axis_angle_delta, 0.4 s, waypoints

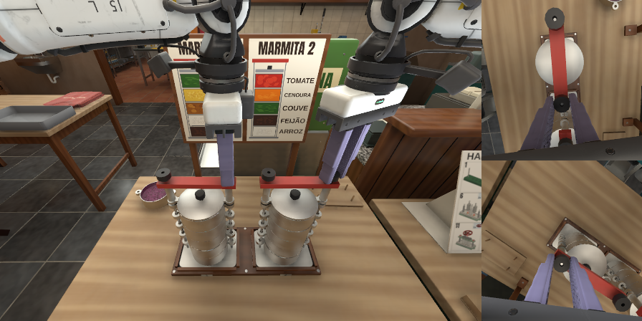R 432 -184 304, 0 0 -100, -44 90 0, 26. L 432 26 304, 0 0 -100, 100 7 0, 26. Base. Head 0 37. Camera 156 0 546, 80 0 -60, 0 -100 0

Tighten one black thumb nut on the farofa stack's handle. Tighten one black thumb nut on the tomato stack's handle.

right position: 0.1 0.0 -0.1; rotation: 0.00 0.00 -1.00 55.1; gripper: 1.7
left position: 0.0 -0.1 -0.1; rotation: 0.00 0.00 -1.00 54.9; gripper: 1.6
base: 0.0 0.0 0.0
